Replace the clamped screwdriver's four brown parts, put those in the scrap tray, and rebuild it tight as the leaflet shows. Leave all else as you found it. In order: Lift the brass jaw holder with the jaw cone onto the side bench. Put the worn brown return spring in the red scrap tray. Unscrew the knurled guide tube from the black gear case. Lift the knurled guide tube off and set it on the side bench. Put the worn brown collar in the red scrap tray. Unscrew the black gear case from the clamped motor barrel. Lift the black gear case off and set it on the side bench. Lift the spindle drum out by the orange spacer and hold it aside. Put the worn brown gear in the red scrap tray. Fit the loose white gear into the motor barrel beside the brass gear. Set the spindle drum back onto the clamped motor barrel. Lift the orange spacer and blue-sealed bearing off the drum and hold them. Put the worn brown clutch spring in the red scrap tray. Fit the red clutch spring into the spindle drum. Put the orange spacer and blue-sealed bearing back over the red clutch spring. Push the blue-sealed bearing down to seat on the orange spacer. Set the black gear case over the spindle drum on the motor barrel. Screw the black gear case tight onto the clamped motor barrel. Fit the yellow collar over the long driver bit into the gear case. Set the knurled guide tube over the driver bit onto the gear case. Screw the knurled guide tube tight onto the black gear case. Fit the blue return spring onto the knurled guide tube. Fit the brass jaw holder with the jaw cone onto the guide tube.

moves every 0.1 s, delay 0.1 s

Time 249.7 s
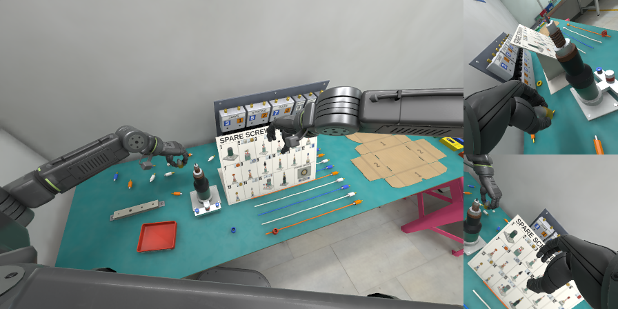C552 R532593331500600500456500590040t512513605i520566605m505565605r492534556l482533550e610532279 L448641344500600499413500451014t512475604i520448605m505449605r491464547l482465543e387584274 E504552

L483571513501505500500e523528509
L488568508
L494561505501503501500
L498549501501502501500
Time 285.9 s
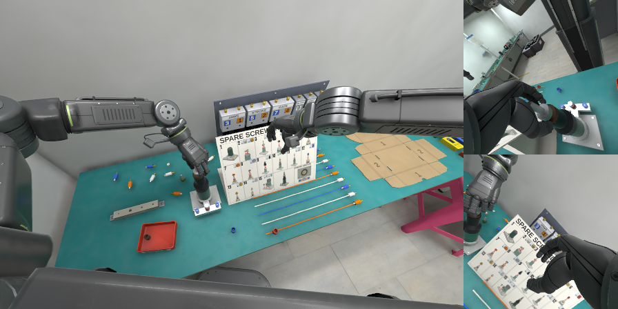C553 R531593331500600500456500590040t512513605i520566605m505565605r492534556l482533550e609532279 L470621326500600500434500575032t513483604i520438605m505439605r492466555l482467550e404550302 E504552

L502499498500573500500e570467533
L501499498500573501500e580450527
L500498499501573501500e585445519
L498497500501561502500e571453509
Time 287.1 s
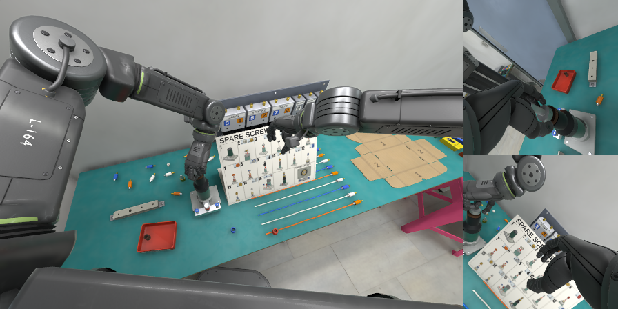C552 R531593331500600500456500590040t512513605i520566605m505565605r492534556l482533550e609532279 L470621326500600500540500592030t513482604i520439605m505440605r492466555l482467550e436531312 E504552

L500500499500489500500i500505500m500504500
L499500499500482500500t500497500i500505500m500504500
L499499499501467500500i499500500m500504501e473512498
L499499499500450500500t500501500i499501499m500499500e456518494
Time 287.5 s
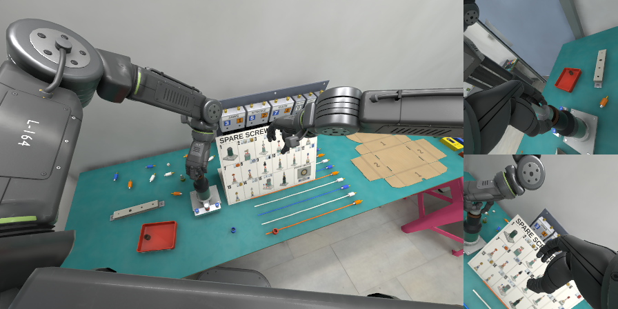C552 R531593331500600500456500590040t512513605i520566605m505565605r492534556l482533550e609532279 L470621326500600500523500597023t512479604i521443606m506444606r492466555l482467550e433532312 E504552

L499500500500437500500t501496499i499504499m500501499l500500499e439528488
L499500500500430499500t501491498i499507499m500504498r500500497l500500498e430536481
L498499500500428499500l501500498e427538473
L498499500500427499500t501490498m499504499l501500498e432530467
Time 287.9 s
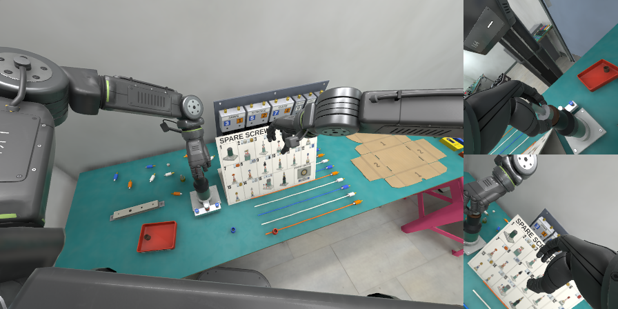C552 R531593331500600500456500590040t512513605i520566605m505565605r492534556l482533550e609532279 L471621326499600501455499589022t512478604i520444606m506444605r492466553l482467548e413542307 E504552

L498499500500427499500t502489497i499507498m499505498r500500498l501500498
L499499500500428499500r500500498l500500498e449508463
L499499500500429499500i499508498r500500498l500500498e459502466
L499499500500431499500t502490498r499500498l500500498e465502468
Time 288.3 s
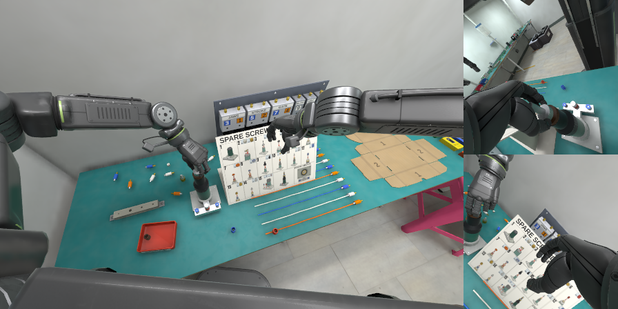C552 R531593331500600500456500590040t512513605i520566605m505565605r492534556l482533550e609532280 L470621326498600501405498532021t512477604i520443606m505444605r492466551l482467546e396545296 E504552

L499499499500435498500r499500498e472504472
L499499498500438498500e477509476
L500499497501440498500r500499498l500499499e479525479
L500499498501438499500
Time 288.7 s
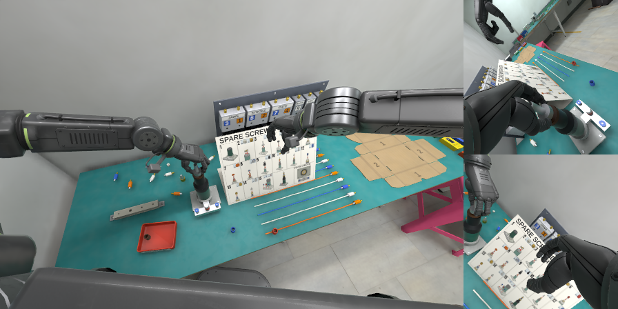C552 R531593331500600500456500590040t512513605i520566605m505565605r492534556l482533550e609532280 L470621326498600499407498464021t512477604i521443606m505444605r491466549l482466544e388548288 E504552

L500499499502434499500
L500498500503430499500e507524509
L500498500503428499500r500499499l500499499e523518524
L501498500503427499500e538506539
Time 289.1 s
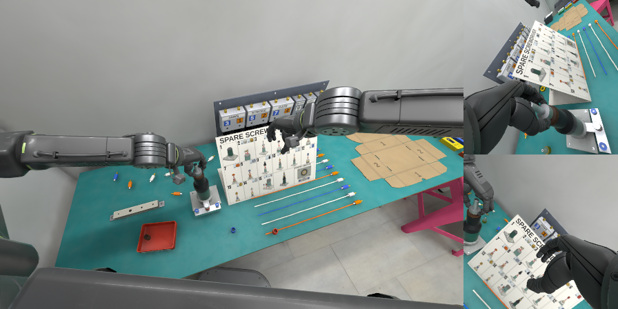C552 R531593331500600500456500590040t512513605i520566605m505565605r492534556l482533550e609532280 L470621325499600497453497412021t512476604i521443606m505443605r492465548l482466544e388556288 E504552

Re499501501 L503499499502431499500e559468554
L503499499502435500500e580433558
L500499500502437502500e597414552
L498498500502435504500t506490497r500499500e603419537
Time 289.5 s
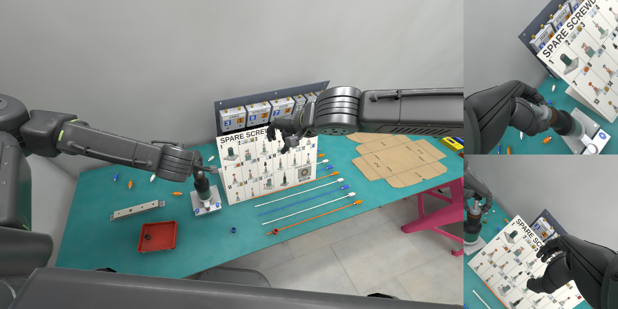C553 R532593331500600500456500590040t512513605i520566605m505565605r492534556l482533550e610532279 L472621325503600497523497403021t509476604i520444606m505443605r492464547l482465543e408543304 E504552

L498497500501431504500e597438523
L498498500501428504500e588455512
L499498500501435503500e573467504
L500498500501455503500
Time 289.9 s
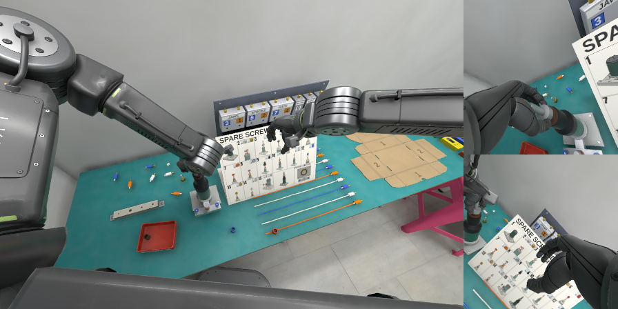C552 R531593331500600500456500590040t512513605i520566605m505565605r492534556l482533550e609532280 L470621326502600499583498444021t512477604i520444606m505444604r492464547l482465543e434526310 E504552

hold
L500498500500490501500
hold
hold
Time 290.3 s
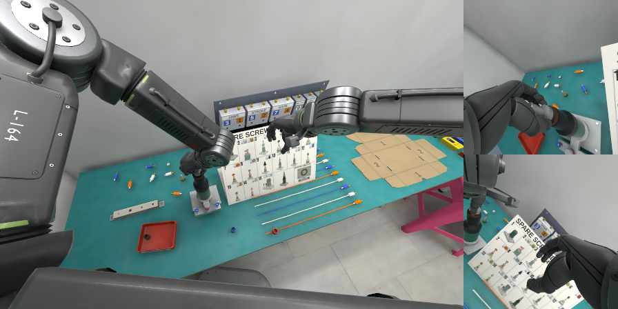C552 R531593331500600500456500590040t512513605i520566605m505565605r492534556l482533550e609532279 L470620326501600500593499463021t512478604i520444606m505444605r492464547l482465543e441523310 E504552

hold
L499499500500504501500t502493499i499505499m500503500
L499499500500507501500t500499500i500501500m500501500
L499499500500512501500t500501500i500499500m500499500e502495498
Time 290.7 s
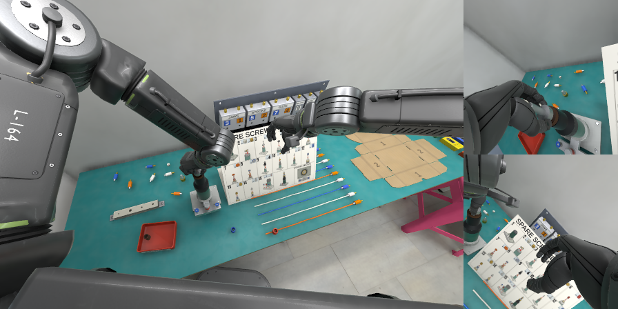C552 R531593331500600500456500590040t512513605i520566605m505565605r492534556l482533550e609532279 L470620326500600500592500461022t512478604i520443606m505444605r492464547l482465543e440523310 E504552

L500499500500518500500t500501500i500498500m500498500
L499499500501534500500t500502500i500498500m500497500
L499499500501550500500t500502500i500497500m500497500
L499500498500563500500t500502500e464495492
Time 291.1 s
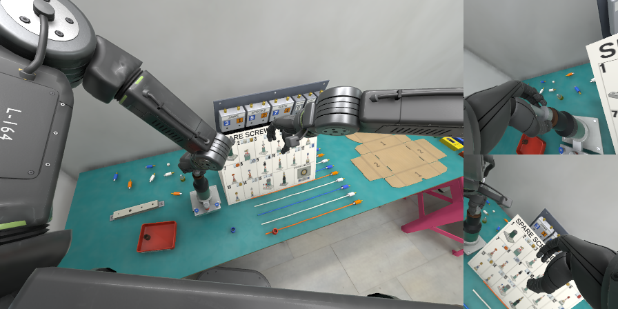C552 R531593331500600500456500590040t512513605i520566605m505565605r492534556l482533550e609532279 L470620326500600500576500435028t512481604i520441606m505441605r492464547l482465543e438520308 E504552

L499500498500569500500e437511491
L498500497500572500500e414527485
L498499498501573500500i500498500r500500501l500500501e402538475
L498499499501573500500t500501500m500499500r500502503l501502502e403543464
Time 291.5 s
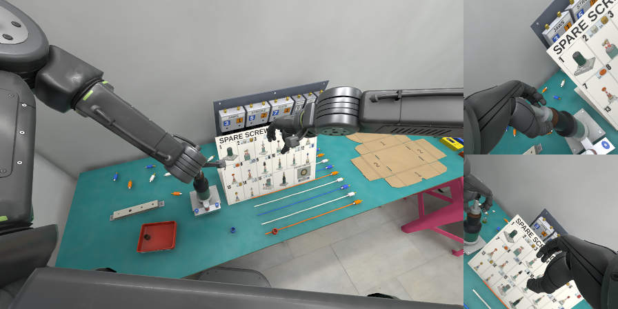C552 R531593331499600500456500590040t512513605i520566605m505565605r492534556l482533550e609532279 L470621326500600498511498401030t512482604i520439606m505440605r492464547l482465543e417526305 E504552

L498499499502573500500t501501500i500499500r500502506l500501503e415540458
L497499499502572499500m501499500r500501504l500501505e435530459
L498499500502570498500r500500503e462511471
L499498501502560498500r500500502l501501503e486494485
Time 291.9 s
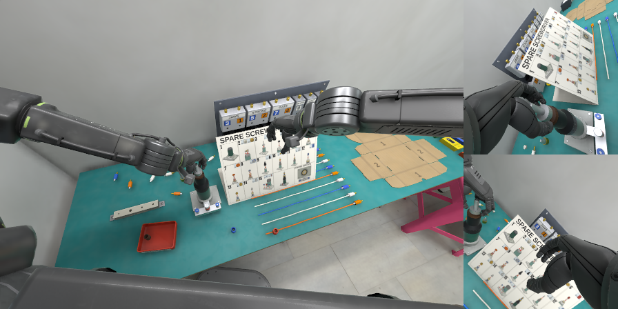C552 R532593331500600500456500590040t512513605i520566605m505565605r492534556l482533550e610532280 L470621325498600498438497422032t513483604i520438606m505439605r492465553l482467548e396535293 E504552

L500497502502549497500e501486496
L501497502501539498500r500500502e506489502
L501497503502536498500l500500501e499508501
L502498503502537499500r500501501e488533498
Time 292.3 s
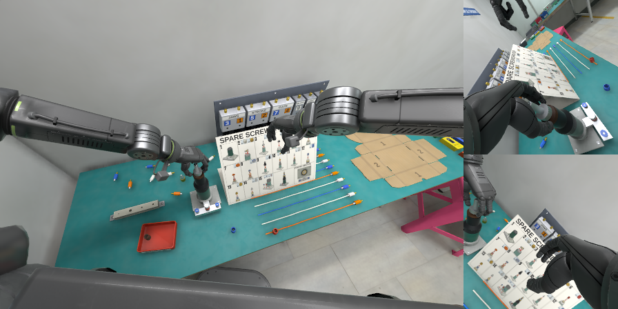C552 R531593331500600500456500590040t512513605i520566605m505565605r492534556l482533550e609532279 L470621326498600499408498461032t513483604i520438606m506439605r492466555l482467550e395532292 E504552

L501498500501540498500e485549497
L500498498500547499500
L500498497499556499500
L501498498499565499500
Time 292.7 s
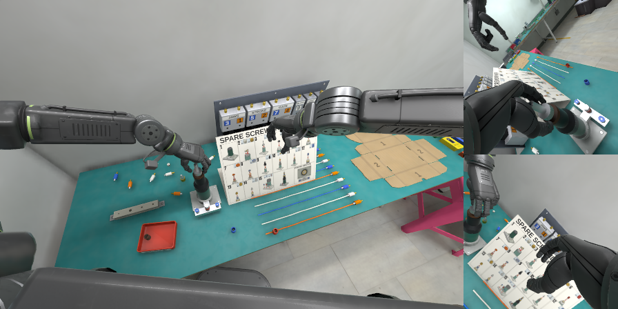C552 R532593331500600500456500590040t512513605i520566605m505565605r492534556l482533550e610532280 L470621326498600501400498507032t513483604i520438606m506439605r492467555l482467550e393546292 E504552

L502499498499570498500e534519531
L502499498499572498500e542509534
L502498498499573498500e551499536
L502498498500573499500e558485535
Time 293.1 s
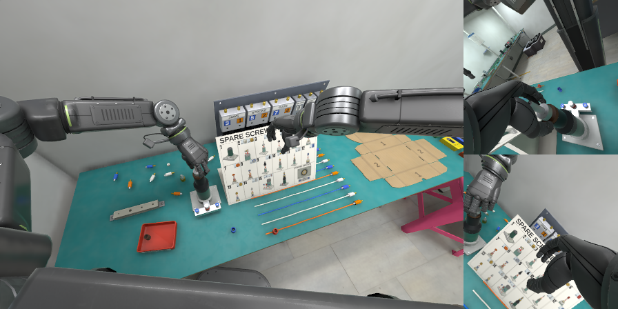C552 R531593331500600500456500590040t512513605i520566605m505565605r492534556l482533550e609532279 L470621326500600500432500573032t513483604i520438606m506439605r492467555l482467550e403550302 E504552

L502499498500573500500e569467533
L501499498501573501500e580451528
L500499499501573501500e584445519
L498498500501563502500e573453510
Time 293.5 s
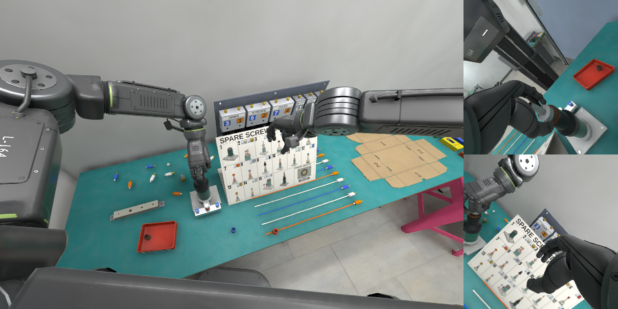C553 R531593331500600500456500590040t512513605i520566605m505565605r492534556l482533550e609532279 L471621325502600500494500600032t513483604i520438606m506439605r492467555l482467550e418543309 E504552

L497497501501542502500
L496498500501522502500
L496499500
hold
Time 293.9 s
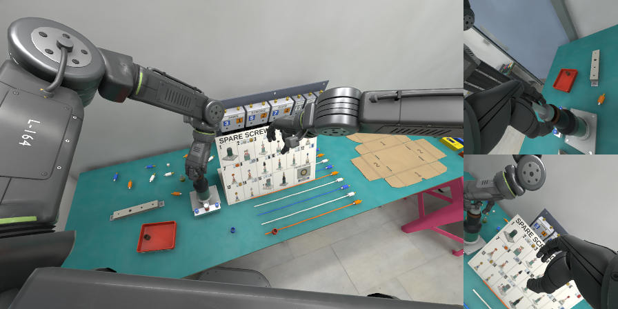C552 R531593331500600500456500590040t512513605i520566605m505565605r492534556l482533550e609532279 L470621326500600500539500592032t513483604i520438606m506439605r492467555l482467550e435531312 E504552

L498500499500501500500
hold
hold
L500499499500497500500t500496500i500507499m500505500
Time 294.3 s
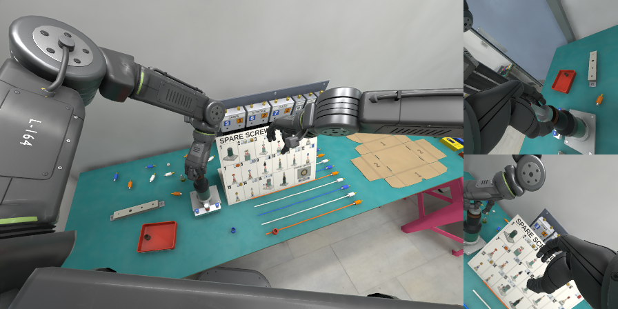C552 R531593331500600500456500590040t512513605i520566605m505565605r492534556l482533550e609532279 L470621326500600500540500592032t513483604i520438606m506439605r492467555l482467550e436531312 E504552

L500499499500494500500
L499499499500489500500t500496500i500506500m500505500
L499500499500482500500t500497500i499500500m500505500
L499500499500466500500t500501500i499501500m500501500e474512498
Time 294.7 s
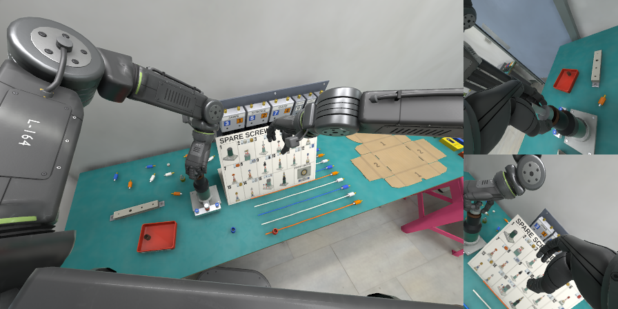C552 R531593331500600500456500590040t512513605i520566605m505565605r492534556l482533550e609532279 L470621326500600500531500595024t512479604i520443606m506443606r492467555l482467550e435532312 E504552

L500500500500450500500t501495499i499503499m499503499r500500499l500500499e457519494
L499500500500437500500t501490498i499506499m499505498r500500498l500500498e440527488
L499500500500431500500r500500497l501500498e430536481
L498499500500428500500t501491498m500505498l501500498e427538473
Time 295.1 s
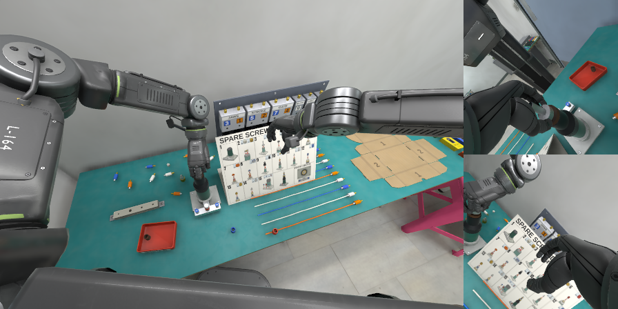C552 R531593331500600500456500590040t512513605i520566605m505565605r492534556l482533550e609532279 L471621326500600500473499596022t513478604i520443606m505444605r492467553l482467549e419538309 E504552

L498499500500427499500t501489497i499506498r500500498l501500498
L498499500500427499500i500507498m500505498r500500498l500500498
L499499499500428499500r500500498l500500498e450508464
L499499499500429499500i499507498r500500498l500500498e456503464
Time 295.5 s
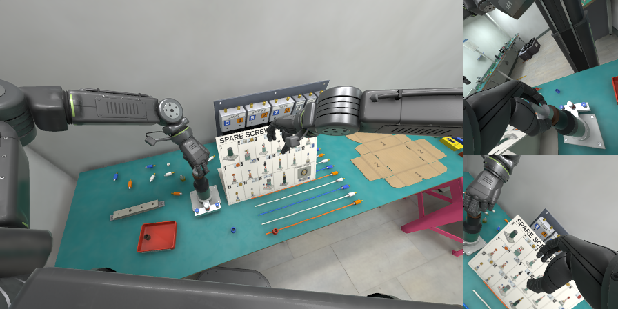C552 R531593331500600500456500590040t512513605i520566605m505565605r492534556l482533550e609532279 L470620326498600500413498549021t513477604i520443605m505444605r492467551l482467546e400544299 E504552

L499499499500431499500r500500498e462503466
L499499499501435498500e472504472
L500499498501439498500i499508498r500499498l500499499e475510475
L500499498501441498500
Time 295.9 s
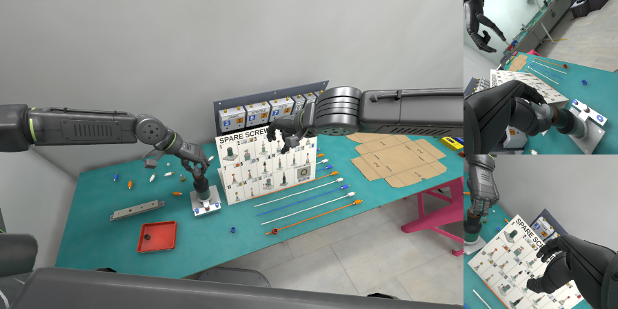C552 R531593331500600500456500590040t512513605i520566605m505565605r492534556l482533550e609532280 L470621326497600499402497479021t513477604i520443605m505444605r492467549l482467545e389546289 E504552

L501499498501442498500
L501499499501439499500
L501498499502434499500t500491498r499499499l500499499
L500498500503430499500
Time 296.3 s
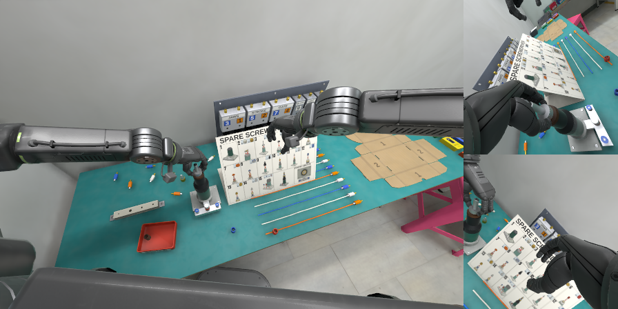C552 R531593331500600500456500590040t512513605i520566605m505565605r492534556l482533550e609532279 L470621325498600497434497425021t512477604i520443605m505444605r492466548l482466544e387552287 E504552

L501498500503427499500e532517533
Re499501501 L503498499503431499500e552483549
L503499499502436500500e573443556
L501498499502441502500e589420552
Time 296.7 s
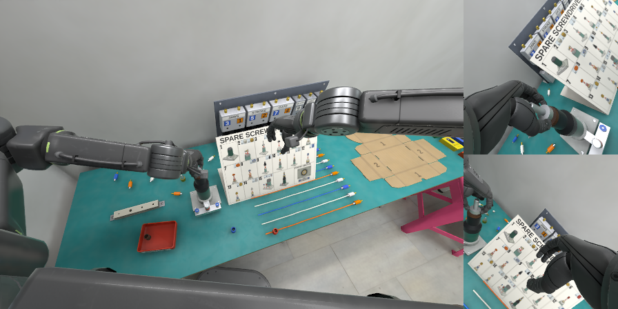C552 R532593331500600500456500590040t512513605i520566605m505565605r492534556l482533550e610532280 L471621325502600497503497400021t510477604i520444605m505443605r491465547l482465543e399551299 E504552

L499497500502439503500t504490497r500499500e598419540
L498497500501434504500e597434526
L498497500501430504500e590451515
L499497500501430503500e580462506
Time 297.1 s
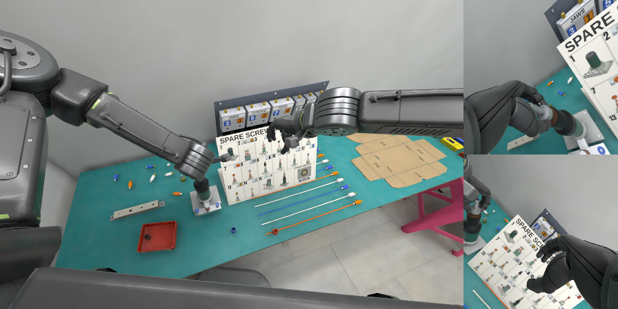C552 R531593331500600500456500590040t512513605i520566605m505565605r492534556l482533550e609532279 L471621325502600498558498418021t511478604i520444605m505444605r491464547l482465543e420533308 E504552

L500496499501447502500e559472500
L500494500501468502500e534483498
Le515491498
hold
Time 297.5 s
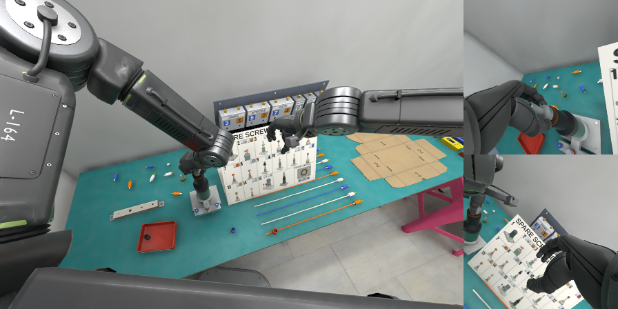C552 R531593331500600500456500590040t512513605i520566605m505565605r492534556l482533550e609532279 L470620326501600500592500461021t512478604i520444605m505445605r491464547l482465543e440522309 E504552

Lt502493499i499504499m500503499
hold
L499499499500500500500
Lt501492498
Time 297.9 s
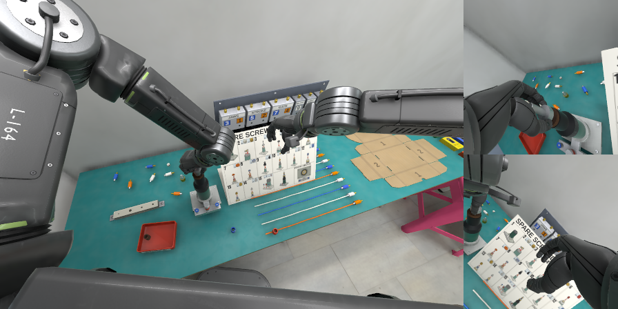C552 R531593331500600500456500590040t512513605i520566605m505565605r492534556l482533550e609532279 L470619326500600500593500462022t513479604i520444605m505445605r491464547l482465543e441522309 E504552

hold
L500497499
L500495499500501500500
L500494499500509500500
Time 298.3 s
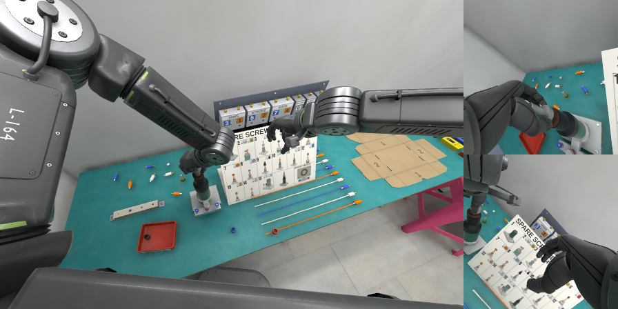C552 R531593331500600500456500590040t512513605i520566605m505565605r492534556l482533550e609532279 L470619326500600500593500462022t513478604i520444605m505444605r491464547l482465543e441522309 E504552

L500495499500520500500
L499495500500538500500
L499495500500555500500t500490498i500506499e481483489
L499495499500567500500t500489498m500504499e461490488
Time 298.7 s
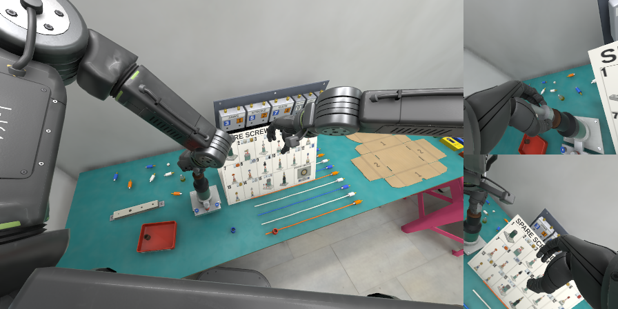C552 R531593331500600500456500590040t512513605i520566605m505565605r492534556l482533550e609532279 L470617326500600500576500434022t512479604i520444605m505444605r491464547l482465543e438518307 E504552

L500494498500573500500t501488497e433507486
L500494497500575499500t502486496i499507498m500506498e408526480
L499494498501575499500i499508498m500507498e397539470
L498494499502576499500t502487497e401544460
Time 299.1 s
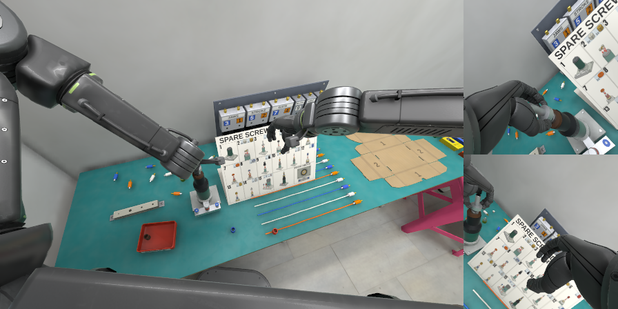C552 R531593331499600500456500590040t512513605i520566605m505565605r492534556l482533550e609532279 L471616326500600498506498400021t511478604i520444605m505444605r491464547l482465543e414522302 E504552

L498494499502575499500e417540456
L498494499502573499500e441527461
L499494499501569498500e470505474
L500484501502553497500e489486483
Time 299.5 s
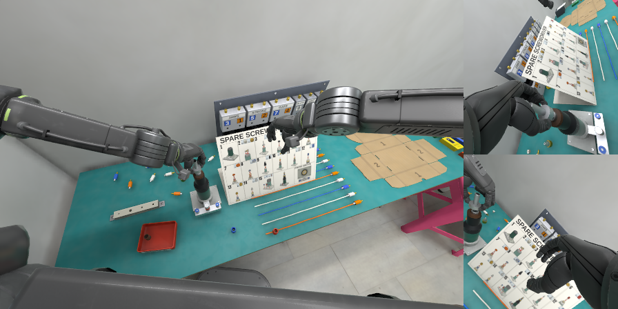C552 R532593331500600500456500590040t512513605i520566605m505565605r492534556l482533550e610532279 L470615325497600498433496426020t511477604i521444605m505444606r491464547l482465543e394532290 E504552

L501469503502532496500e495481485
L502459502503515497500e492484483
L503457499t503488497e490492484
L512463494e495499493
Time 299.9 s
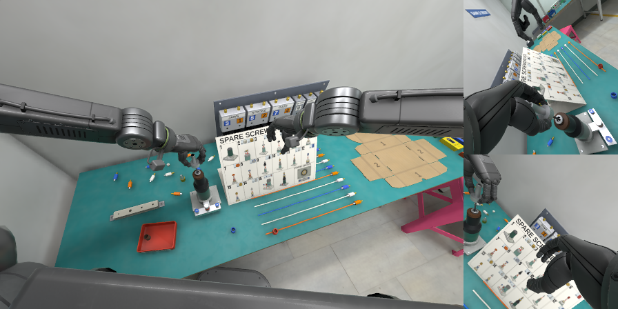C552 R531593331500600500456500590040t512513605i520566605m505565605r492534556l482533550e609532279 L470605326500600500415500448020t512477604i521444606m505445606r491464547l482465543e391527285 E504552

L526473488e503503506
L542487481499501500500e516510523
L555501476499502500500e530514537
L562515472e542518546
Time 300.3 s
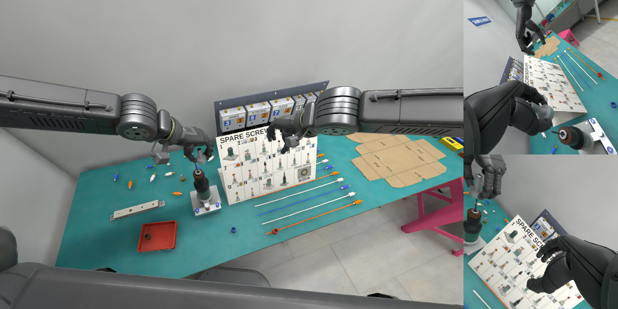C552 R532593331500600500456500590040t512513605i520566605m505565605r492534556l482533550e609532280 L481599322499600500414499449020t513478604i521444606m505445605r491464547l482465543e394528289 E504552

L563527471500502499500e551523549
L560538472e555532548
L556547473500502499500
L551554476500502499500
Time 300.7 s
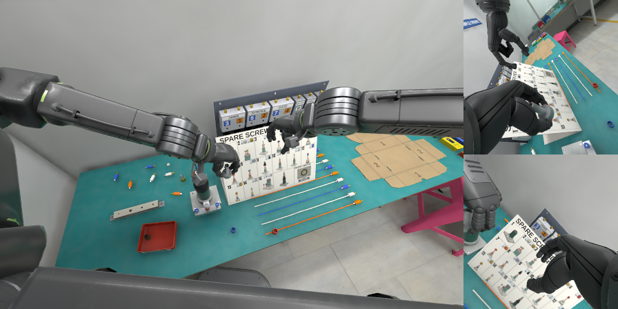C552 R531593331500600500456500590040t512513605i520566605m505565605r492534556l482533550e609532280 L499610314499600500413499451020t513478604i521444606m505445605r491464547l482465543e410537304 E504552

L545560478
L538565481501502498500
L532569484501502499500e539563512
L526572486501502499500e533562505
